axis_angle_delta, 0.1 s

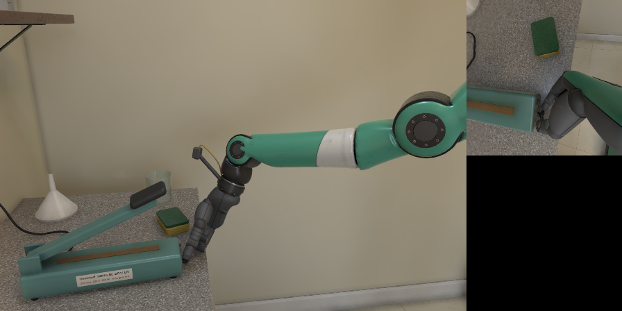R 780 -361 35, 51 64 -57, 2 -67 -74, 13, tips 21 34 153, 24 79 154, 9 55 79. Camera 782 375 530, -13 -93 -34, -99 14 0

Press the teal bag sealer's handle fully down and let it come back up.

position: -1.3 -1.0 1.2; rotation: -0.97 -0.24 0.00 2.7; gripper: 1.4; thumb: 0.0 0.0 0.0; index: -0.1 0.2 0.0; middle: 0.0 0.0 0.6
